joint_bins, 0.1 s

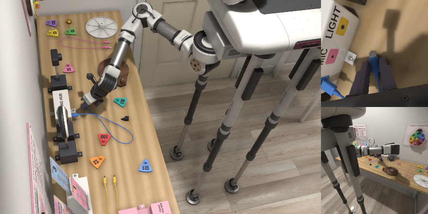R joints 65 93 -111 120 -129 69 -56, 734 -102 19, 42 -22 -88, -79 -56 -25, 19. Torso joints 656. Camera 837 941 1408, -26 -55 -79, -95 28 11

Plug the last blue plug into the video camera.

119 131 128 121 140 137 122 43 128
